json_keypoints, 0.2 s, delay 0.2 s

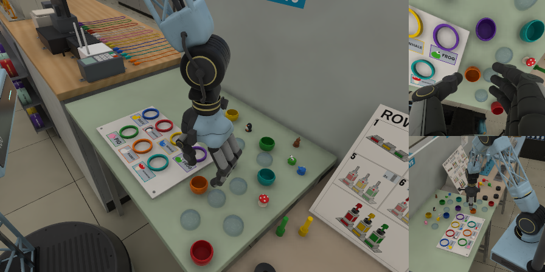R 583 -193 84, 2 -2 -100, 54 -84 3, 62, tips 0 -44 176, 30 41 178, 0 41 178, -30 41 178. Base. Camera 381 -567 548, 35 67 -65, 90 -44 2
{"arm": {"points": [580.7, -190.4, 204.2, 561.1, -158.8, 83.0, 604.9, -227.8, 85.5], "thumb": [0.0, -43.9, 175.7], "index": [30.3, 41.2, 178.0], "middle": [0.0, 41.2, 178.0], "ring": [-30.3, 41.2, 178.0]}, "base": [0.0, 0.0, 0.000]}

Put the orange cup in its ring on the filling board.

{"arm": {"points": [577.9, -192.6, 204.2, 579.4, -155.6, 82.9, 575.5, -237.1, 85.5], "thumb": [0.0, -43.9, 175.6], "index": [30.3, 41.0, 178.0], "middle": [0.0, 41.0, 178.0], "ring": [-30.3, 41.0, 178.0]}, "base": [0.1, 0.0, 0.000]}
